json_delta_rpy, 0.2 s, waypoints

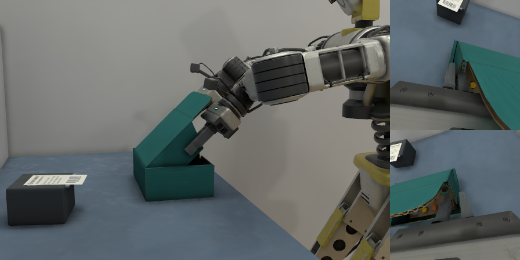R 491 -92 144, 70 19 -69, 25 -97 -1, 20. L 463 129 117, 71 19 -68, 28 -96 1, 3. Base. Camera 431 1190 329, 2 -99 -16, -100 -2 0

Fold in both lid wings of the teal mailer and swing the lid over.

{"right": {"position": {"x": -26.2, "y": -1.8, "z": 19.3}, "rotation": {"roll": -0.4, "pitch": 4.4, "yaw": -2.4}}, "left": {"position": {"x": 0.1, "y": 0.1, "z": -0.7}, "rotation": {"roll": 0.0, "pitch": 0.0, "yaw": 0.2}, "grip": 0.05}}
